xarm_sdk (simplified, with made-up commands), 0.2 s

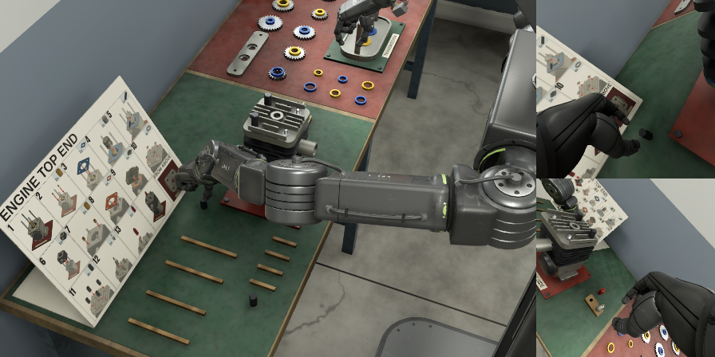R 454 -289 1072, 0 0 -100, 97 26 0, 15, tips 13 20 104, 13 58 105, 5 37 62, -8 34 55, -18 33 50. L 661 72 857, 0 0 -100, -93 37 0, 17, tips 13 -19 105, 13 -59 106, 5 -37 62, -8 -34 55, -18 -33 50. Base. Camera 150 930 1954, 26 -63 -73, -92 -38 1
right.set_servo_cartesian([454.4, -288.9, 1072.1, 180.0, -0.1, 105.0])
right.set_gripper_position(153)
right.move_thumb(12.5, 20.3, 104.0)
right.move_index(12.7, 58.3, 105.0)
right.move_middle(5.5, 36.5, 62.5)
right.move_ring(-8.0, 33.7, 55.1)
right.move_little(-18.0, 33.0, 50.0)
left.set_servo_cartesian([661.5, 72.2, 857.5, 179.9, 0.2, -111.5])
left.set_gripper_position(179)
left.move_thumb(12.7, -18.6, 104.7)
left.move_index(13.1, -59.3, 105.6)
left.move_middle(5.2, -37.0, 62.1)
left.move_ring(-8.4, -33.6, 55.4)
left.move_little(-17.7, -32.7, 49.5)
base.move(0.0, 0.0, 0.0)

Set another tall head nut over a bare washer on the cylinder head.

right.set_servo_cartesian([454.6, -288.7, 1072.1, 180.0, -0.1, 105.0])
right.set_gripper_position(151)
right.move_thumb(11.9, 20.4, 104.0)
right.move_index(12.1, 58.2, 105.1)
right.move_middle(5.4, 36.7, 62.2)
right.move_little(-17.9, 32.9, 50.1)
left.set_servo_cartesian([659.4, 67.0, 844.7, 180.0, 0.0, -111.3])
left.move_thumb(12.8, -18.6, 104.6)
left.move_index(12.9, -58.6, 105.1)
left.move_middle(5.1, -37.0, 62.2)
left.move_ring(-8.4, -33.6, 55.5)
left.move_little(-18.2, -33.3, 49.0)
base.move(0.2, 0.0, 0.0)
